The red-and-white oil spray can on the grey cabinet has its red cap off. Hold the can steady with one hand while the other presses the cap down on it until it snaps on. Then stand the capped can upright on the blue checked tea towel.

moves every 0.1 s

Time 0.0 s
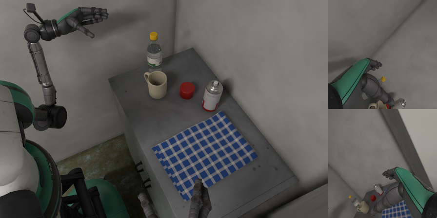C557 R503625280489527596597484516096t515488623i521606624m504606625r487607622l472604602e460695204 L441640430596510474473509404096t515512623i521394624m504394625r487393622l472396602e385713378

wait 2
Li501500500r500511501l500502501
Li502500500m501500500r500542494l502524507
Lm502500500r502564467l506554496
Lr503552448l507562468
Li501500500r502525456l504539454
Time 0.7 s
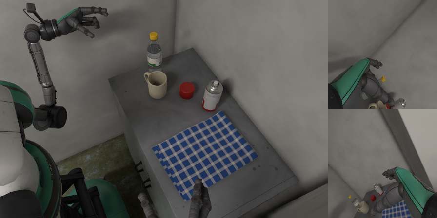C557 R503625280489527596597483516096t515488623i521606624m504606625r487607622l472604602e460695204 L441640430596510474473509404096t515512623i523394624m506394625r489456592l477449599e385713378

Ll502512462
hold
Li500502501r500499495l501500494
R501506503501500500500t500505501i500495501m500495500r500495500l500497502 L505499497501501501500t500495501i500505501m500505500
R502515507503500499500 L513499491503503504500l500500499
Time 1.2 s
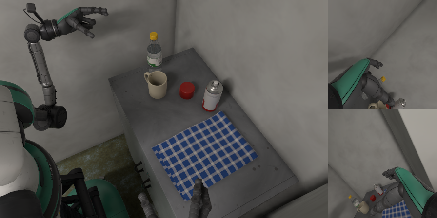C557 R503626280489527596597483516096t515489623i521604625m504605625r487606622l472604603e460695204 L442640429596511473472509404096t515511623i524397625m506395625r490460568l479461560e385713378

R505526513505500498500m500495500r500495500l500497502 L523499485505505507500t500496501m500505500
R509534517506501498500t500505501i500497500m500499500l500498501 L532500482506506509500t500495501i500502500m500501500r500500499
R512539523507501498500t500501500i500499500m500499500 L538502481507507510500t500499500i501500500m500501500
R515540528507501498500 L542504481507508511500i500499500
R517539531506501498500t500498500i500501500 L543507482508509511500i500499500
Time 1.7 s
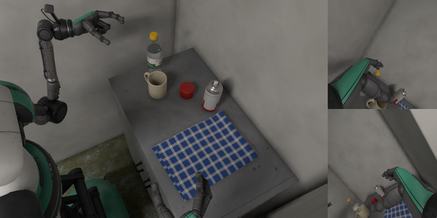C557 R508643291490517598597478513091t515494624i521599625m504601625r488601622l472600605e445709214 L458641420589528465460514409091t515506624i524400625m506399625r490460566l479461560e386709385

R520538533504501499500i500501500 L544509484508509511500t500501500
R522536535503501500500e493511520 L544511486508509511500
R523533536502501500500e500509522 L543512488507508510500
R524531537 L542514491507508510500
R525530538500501500500 L542515492507508510500
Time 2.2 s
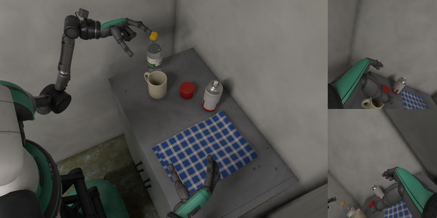C557 R519661309491512599597477512093t515493625i521600625m504601625r488601622l472600605e442715224 L480648413576550457444516419092t515507624i524400625m506399625r490460566l479461560e390702393

R526528539499501501500 L541517493507508510500
R527526539e518502526 L540518494507508509500
R527524540497500502500e521500529 L539520496507508509500
R527523540496500502500e523498530 L538521498507507509500
R528522541495500503500e525495529 L537523499506507509500
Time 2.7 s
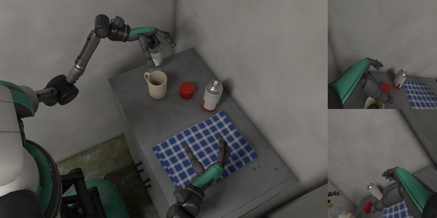C557 R531674330490515598597479513093t515493625i521600625m504601625r488601622l472600605e451715237 L499658411559567455430515430092t515507624i524400625m506399625r490460566l479461560e400694398

R529522541494500503500e526492530 L535524499506508509500
R529520542492499504500e528488532 L534526499507509510500
R528519542491499504500e530484530 L533527501507509510500
R527518543489499505500e536478524 L531530502507508510500
R527518543487499506500e538472523 L528532502507509510500
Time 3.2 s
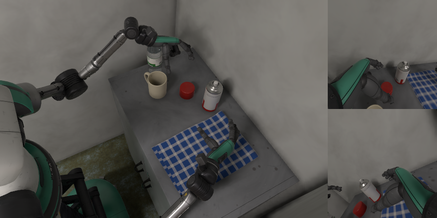C557 R544685352486527595598487518093t515493625i521600625m504601625r488601622l472600605e466709252 L516673411539581456419508442092t515507624i524400625m506399625r490460566l479461560e411687399

R526517540485499506500e539467523 L524533503507509511500
R523515537484498506500e535464524 L520532503506508510500
R518513531487499504500e528466521 L513531504505506508500
R513510525492500503500e520472517 L507527503503504504500
R508507517496501501500e513481510 L503520502
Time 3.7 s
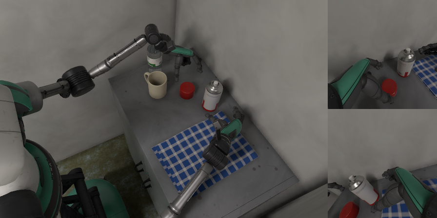C557 R553694370480546587597499523093t515493625i521600625m504601625r488601622l472600605e481693263 L524689413521589460411500454092t515507624i524400625m506399625r490460566l479461560e419681397

R504504510e508489505 L501514499
R502501506e505494502 L501507498
R501500503e504496500 L501504498
R500500502e503497499 L500503499
hold
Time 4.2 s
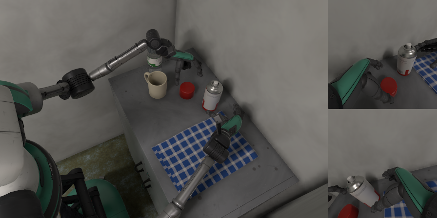C557 R554696374481547586598500522093t515493625i521600625m504601625r488601622l472600605e484689264 L525694413521589460411500454092t515507624i524400625m506399625r490460566l479461560e418683396

hold
hold
hold
hold
R495503509e501497504 L499507499
R491507520t500502500i500497500m500497500r500497500l500501500e501494509 L498516498t500497500i500503500m500503500
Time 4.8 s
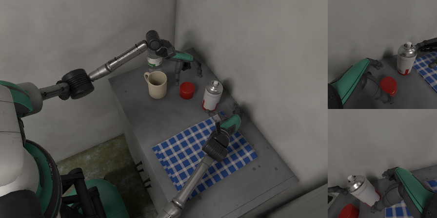C557 R553697376481547586598500522093t515493625i521600625m504601625r488601622l472600604e484689264 L524696412521589460411500454092t515507624i524400625m506399625r490460566l479461560e418683396

R489509529t500504500i500495500m500495500r500495500l500499501 L497523496t500495500i500505500m500505500
R490509531t500504500i500495500m500495500r500495500 L498525496t500495500
R491509529t500504500i500495500m500495500r500495500l500496502 L501522496t500495500i500504500m501505500
R493508525t500504500i500495500m500495500r500495500 L502518496t500495500i500504500m501505500
R496506519t500504500i500495500m500495500r500495500 L502514495t500495500i500504500m500505500
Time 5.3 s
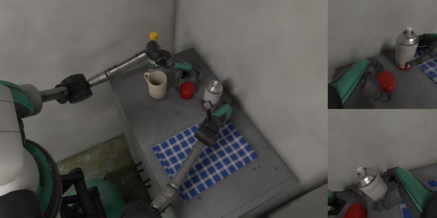C557 R549701390480547586597500522078t515500625i521592625m504593625r488593622l472597606e483685275 L524707411521589460411500454076t515499624i524407626m507407625r490460566l479461560e415688394

R497503514t500503500i500495500m500495500r500495500l501496502 L501510496t500495500i500504500m500505500
R498502507t500503500i500495500m500495500r500495500 L500505498t500495500i500504500m500505500
Rt500503500i500495500m500495500r500495500l500496502 Lt500495500i500504500m500505500
Rt500503500i500495500m500495500r500495500l500497501 Lt500495500i500504500m500505500
Rt500503500i500495500m500495500r500495500l500496501 Lt500496500i500504500m500505500
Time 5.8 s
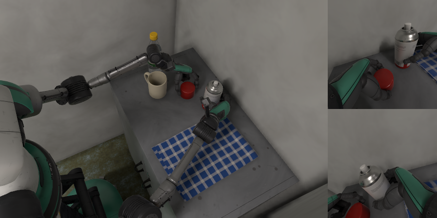C557 R548702393481547586598500522066t515504625i521584625m504585625r488585622l473590609e482683278 L525709410521589460411500454063t515492624i524413625m506414625r490460566l479461560e415689393

Rt500503500i500495500m500495500r500495500l500495501 Lt500496500i500505500m500505500
Rt500503500i500495500m500495500r500495500l500497500 Lt500501500i500505500m500499500
Rt500498500i500495500m499500500r500495500 Li500505500m500499500
Rt500507500i500497500m500499500r500495500l499497499 Lt500492500i500502500m500504499
Rt501524498i500491499m500495499r500498500l499496498 L500498500t501475497i499508499m500512498r500500497l500500498
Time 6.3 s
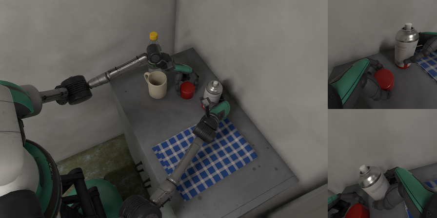C557 R548702393481547586598499522062t515504625i521580625m504582625r488579622l473582611e482683278 L525709410521589460411500454060t515492624i524417626m506416625r490460566l479461560e415689393

Rt502539494i500484497m501490498r500496499 L500490500t503461492i499515498m499518496l501500497
Rt502541493i500482497m500490498r500495499 L500479500t503460491i498519498m499519496r500500497
Rt502541491i499478495m500487497l500498500 L501466499t503461490i498521497m499522495r500500497l501499497
Rl500497500 L502457498500498501500i498522496m500522494r500500497
L505449496500497501500t503463490m500521495l500500498
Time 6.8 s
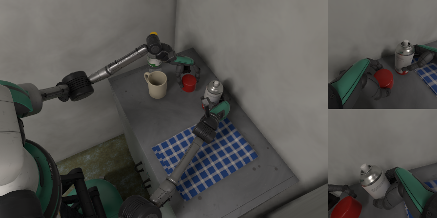C557 R548702393481547586598499522058t516508625i521580625m504581625r487580621l473577609e482683278 L525694410521589461412500452052t516486624i523419625m506419625r490460561l479460555e418685395

R500500500i500478496 L509445493500496500500r500500497l500500498
L513445490501496500500
L518448487501495500500t502462489i499519497r500499497l500499498
R500500500500500501500 L526454482500493500500
L532462477500492500500
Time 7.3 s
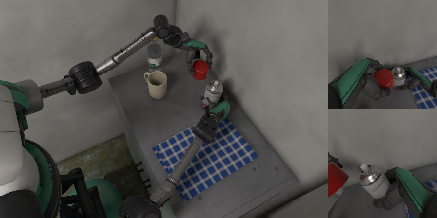C557 R548702393481547586598500522058t516508625i521580625m504581625r487580621l473576609e482683279 L535668403525589463417500444052t515486624i523420625m506419625r490459558l478459553e429671393

L535478474500491500500r500499498l500499498
L534493476501491500500
L525508482501493500500
Rt500540492 L516514489r500498499
L507514496
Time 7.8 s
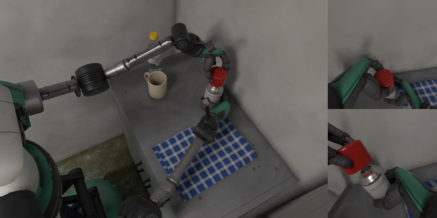C557 R548702393480547586598500522058t516508625i521580625m504581625r487580621l473576609e482683279 L548668394528590466424500436052t515486624i524420625m506419625r490457556l478459551e439662383

L502509499
L500505500
L500504500
hold
hold
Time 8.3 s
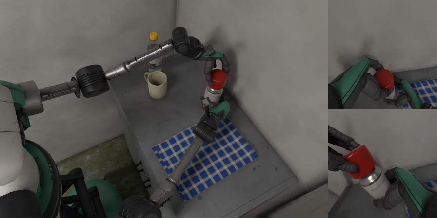C557 R548702393481547586598500522058t516508625i521580625m504581625r487580621l473576609e482683279 L548671394528590466424500436055t515488624i524419625m506418625r490457556l478459551e438663383

hold
L500508499500500502500
L501515498500500503500
L501517498500500503500
L501512499
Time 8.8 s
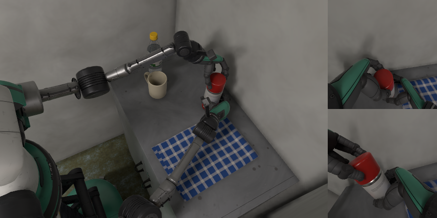C557 R548702393481547586598500522058t516508625i521580625m504581625r487580621l473576609e482683279 L548676393525591466424498435056t515490624i524419625m506418626r490457556l478459551e439664382

L500511499
L500513499
L500519500
L501524500
L501527500
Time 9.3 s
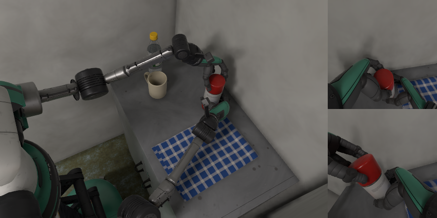C557 R548702393481547586598500522058t514508625i521580625m504582625r487581622l473576609e482683279 L548677393528590467423500436057t517491624i524420625m507419625r490457556l478459551e438666382

L501530500
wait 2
L501522501
hold
L501520501
L501510501
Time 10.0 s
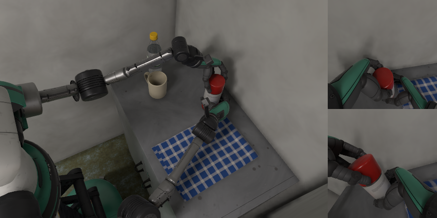C557 R548702393481547586598500522058t514508625i521580625m504582625r487581622l473576609e482683279 L548679393528590467423500436057t519491624i525420625m506419624r490457556l478459551e437668382

R502500501 L502499501
L502494501
L501491501t501457490
L499491500
hold
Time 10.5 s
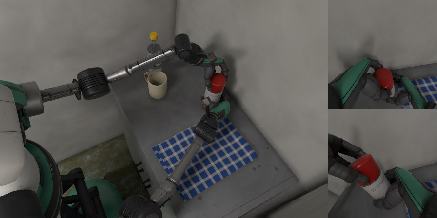C557 R548702393481547586598500522058t516508625i521580625m504581625r487580621l473576609e482683279 L548678394525591467424498435057t516490624i524419625m506417625r490457556l478459551e439665382

hold
Lt504459489i498521496m500522494
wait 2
Lt502478497i499511499m500512498
Lt499500500i500500501m500501500
Lt500501500i500499500m500499500
Lt500501500i500499500m500499500
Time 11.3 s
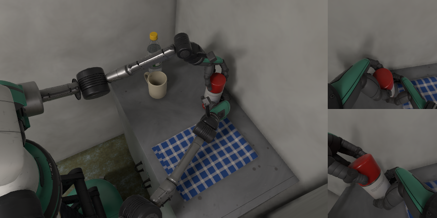C557 R548702393481547586598500522058t515508625i521580625m504581625r487580621l473576609e482683279 L548677393526591467424498435061t516492624i524417626m505416626r490457556l478459551e439665382

Lt500501500i500498500m500498500
Lt500502500i500498500m500498500
Lt500508500i500492500m500492500r500502504l500501503
Li500492500m501492500
Lt499504500i500495500m501495500r500502507l501502506
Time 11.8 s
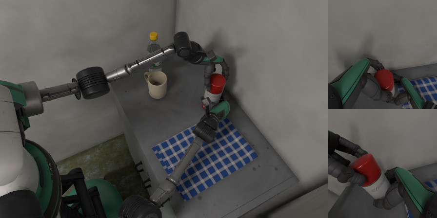C557 R548702393480547586598500522058t515508625i521580625m504581625r487580621l473576609e482683279 L548676393526591466424498435075t516499625i524410626m506409626r490458559l478459553e439665382

Lt499499500m501500500r500500504l501501504
L499496501t499505500i500493500m500494500r500500504l500500502
Rt500540491i499478495m501487498r502494499 L497488503t500507500i500491500m500492500l500500502
L495477507r500500502
L493469510r500500502
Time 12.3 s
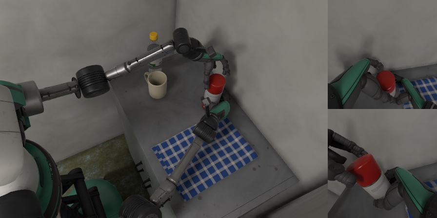C557 R548702393480547586598500522058t515508625i521579625m504581625r488581621l473576609e482683279 L547672395525591466424498435091t515506624i524400626m506400626r490459564l478461558e439662383

R501496497 L491464512l500500502
R503491492500501500500 L490461513r500501501
R505484483500503500500 L490463513l501500501
R506481474500505500500t503540491r500494500e510505471 L491467510
R506482467500506500500e513503463 L493478506
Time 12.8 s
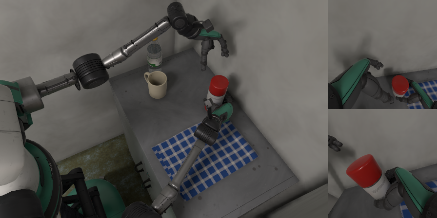C557 R550697387484547587598500518058t513507624i521579625m504581625r488581621l473576609e484685272 L543654401525591466424497435092t515507624i524400626m506400626r490460566l479461559e439652385

R506487463500506500500e510505461 L497489502
R505492462500505500500t504540492e503509465
R504498465500505500500e499511469 L500500500
R503501469501505500500
R502506474500505500500
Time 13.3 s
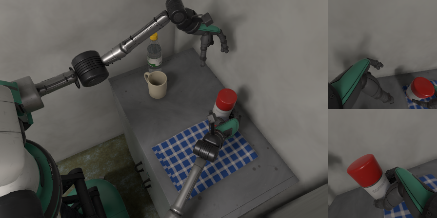C557 R554695369493547588600500508058t514507624i521579625m504581626r488581622l473576609e486689255 L542651402525591466424497435092t515507624i524400626m506400626r490460566l479461559e439650385

R501510480500504500500t504540491m500487497
R500512487500503500500
R499513492
R499510497
R499507499
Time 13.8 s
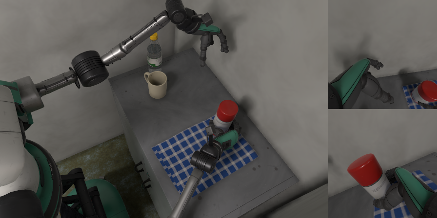C557 R554701363497547588600500503058t515508624i521579625m504581625r488580622l473576609e483693250 L542651402525591466424497435092t515507624i524400626m506400626r490460566l479461559e439650385

hold
hold
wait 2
R500501500t501521498i499489499m500493499r500497500
Rt499500500i500499500m500499500r499500500
Rt500499500i500501500m500501500r500501500l500501500
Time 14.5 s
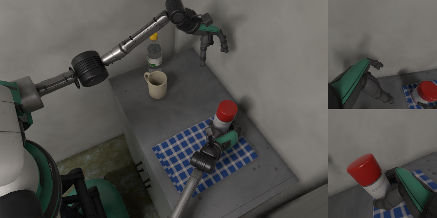C557 R554701363497547588600500503061t516505624i521580625m504582626r488581622l473576609e483693250 L542651402525591466424498435092t515507624i524400626m506400626r490460566l479461559e439650385

Rt500499500i500502500m500502500r500502500l500502500
Rt500499500i500502500m500503500r501503500l500503500
Rt500499500i500503500m500503500r500503500l500504500
Rt499495500i500508500m500508500r500508500l500512500
Rt499493500i500511500m500509500r500510500l500516498
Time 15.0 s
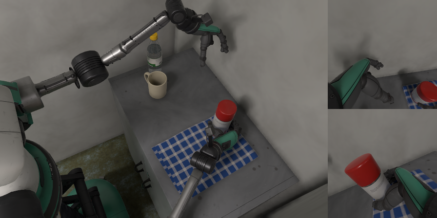C557 R554702363497547588600500503071t516501624i521587625m504588626r488587622l473586609e483693250 L542651402525591466424498435092t515507624i524400626m506400626r490460566l479461559e439650385

Rt499496500r500509500
hold
R499499500502500500500t500498500i500505500m500505500r499505500l500505498
R499497499505501501500t500495500i500507500m500507500r499507500l499506497
R499495496510502502500
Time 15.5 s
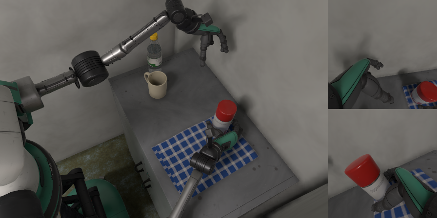C557 R554701363498543590600501502089t515495624i521599625m504598626r487599622l472598606e482694249 L542651402525591466424498435092t515507624i524400626m506400626r490460566l479461559e439650385

R498490493513503503500
R498489489516504504500
R498487484518504504500
R498488478519504504500
R499489472520504504500
